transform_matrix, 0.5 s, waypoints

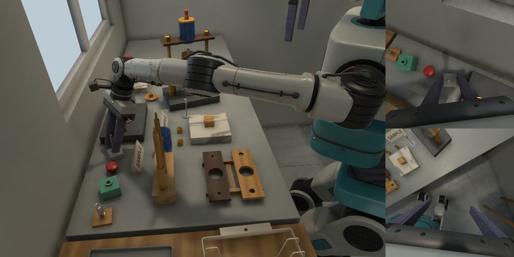R 306 -211 288, 0 0 -100, 0 -100 0, 128. L 671 380 43, 12 35 -93, 94 -34 0, 45. Base. Camera 37 827 636, 46 -66 -60, -84 -55 -4
right matrix: 1.000 0.000 0.001 0.306 0.000 -1.000 0.002 -0.211 0.001 -0.002 -1.000 0.288; gripper: 0.128
left matrix: 0.322 0.939 0.125 0.671 0.872 -0.345 0.348 0.380 0.370 -0.003 -0.929 0.043; gripper: 0.045
base: 0.000 0.000 0.000

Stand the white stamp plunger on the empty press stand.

left matrix: 0.322 0.939 0.124 0.672 0.872 -0.345 0.348 0.380 0.370 -0.003 -0.929 0.044; gripper: 0.005
